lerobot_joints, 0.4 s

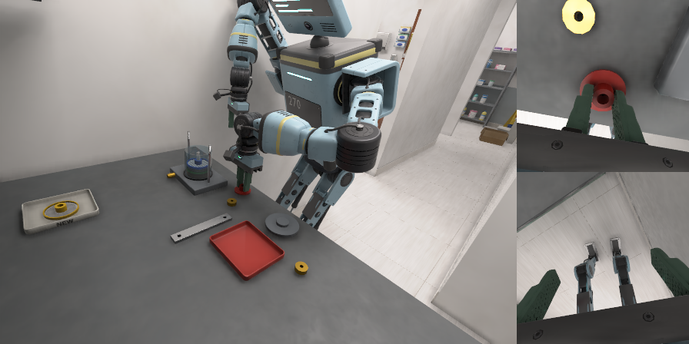R joints 160 -4 -147 122 -40 29 -115, 359 -71 118, 0 0 -100, 0 -100 0, 110. L joints 89 48 -84 112 74 -87 80, 436 220 28, 0 1 -100, 28 -96 -1, 24. Torso joints 465. Base. Camera 748 882 461, -43 -78 -46, -90 42 12
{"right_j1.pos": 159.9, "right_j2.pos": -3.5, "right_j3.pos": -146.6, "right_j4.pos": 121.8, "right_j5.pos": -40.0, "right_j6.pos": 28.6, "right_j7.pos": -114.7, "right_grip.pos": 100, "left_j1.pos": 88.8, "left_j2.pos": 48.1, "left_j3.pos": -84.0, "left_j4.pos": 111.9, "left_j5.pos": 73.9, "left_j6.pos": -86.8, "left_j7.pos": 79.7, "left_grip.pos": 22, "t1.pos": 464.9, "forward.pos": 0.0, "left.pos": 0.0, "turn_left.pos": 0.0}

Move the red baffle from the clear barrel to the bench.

{"right_j1.pos": 159.8, "right_j2.pos": -3.5, "right_j3.pos": -146.6, "right_j4.pos": 121.7, "right_j5.pos": -40.0, "right_j6.pos": 28.6, "right_j7.pos": -114.8, "right_grip.pos": 100, "left_j1.pos": 87.9, "left_j2.pos": 47.9, "left_j3.pos": -84.3, "left_j4.pos": 111.3, "left_j5.pos": 73.1, "left_j6.pos": -86.0, "left_j7.pos": 79.5, "left_grip.pos": 0, "t1.pos": 465.1, "forward.pos": 0.0, "left.pos": 0.0, "turn_left.pos": 0.0}
